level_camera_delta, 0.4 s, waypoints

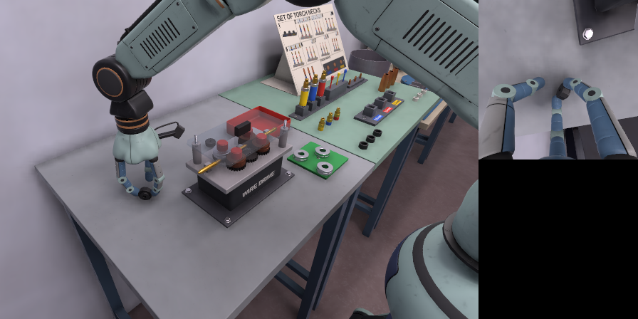R -196 439 496, -1 100 -1, 2 -1 -100, 34, tips 0 -33 147, 19 7 152, -20 8 152. Base. Camera 467, 2 59 81, 100 -3 0

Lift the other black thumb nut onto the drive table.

R500502500500500500485t500500500i484499495m515499495 B500500500
